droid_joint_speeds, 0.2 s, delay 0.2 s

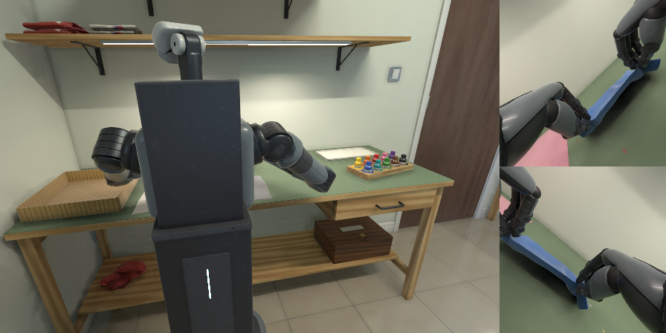R joints 14 50 -23 121 19 -63 43, 605 -238 59, 28 2 -96, 96 7 28, 0, tips 17 43 124, 25 58 124, 6 53 126, -13 49 121. L joints 50 30 -62 105 11 -69 67, 609 -63 59, 28 -10 -96, -92 26 -29, 0, tips 16 -38 124, 24 -51 125, 6 -49 125, -13 -47 121. Torso joints 530. Base. Camera -621 -19 489, 92 -17 -36, -19 -98 -2

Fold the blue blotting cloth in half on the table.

[-0.37, -0.08, 0.01, 0.13, -0.42, 0.25, 0.10, 1.00, 0.000, 0.000, 0.000, 0.000, 0.000, 0.000, 0.000, 0.000, 0.000, 0.000, 0.000, 0.000, -0.22, 0.03, -0.11, 0.13, -0.40, 0.04, 0.17, 1.00, 0.000, 0.000, 0.000, 0.000, 0.000, 0.000, 0.000, 0.000, 0.000, 0.000, 0.000, 0.000, 0.000, 0.000, 0.000, 0.00]
